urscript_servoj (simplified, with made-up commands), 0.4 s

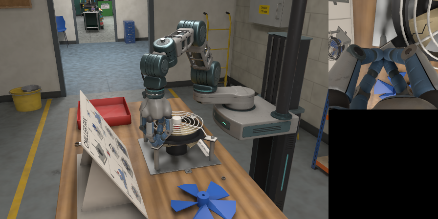R joints 12 -60 34 76 0 70 -96, 534 301 122, 0 0 -100, -81 59 0, 5, tips 0 -12 158, 13 0 158, 0 12 158, -12 0 158. Torso joints 588. Base. Camera 723 1159 597, -23 -90 -38, -97 25 -1
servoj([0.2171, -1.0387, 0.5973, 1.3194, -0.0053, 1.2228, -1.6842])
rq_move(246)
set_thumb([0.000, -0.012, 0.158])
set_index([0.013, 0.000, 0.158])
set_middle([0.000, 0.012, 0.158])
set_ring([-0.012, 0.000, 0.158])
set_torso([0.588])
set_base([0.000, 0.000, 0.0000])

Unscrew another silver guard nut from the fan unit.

servoj([0.2350, -1.0659, 0.6130, 1.3066, 0.0126, 1.2209, -2.3168])
rq_move(255)
set_thumb([0.000, -0.011, 0.157])
set_index([0.009, 0.000, 0.156])
set_middle([0.000, 0.010, 0.157])
set_ring([-0.009, 0.000, 0.156])
set_base([0.000, 0.000, 0.0003])
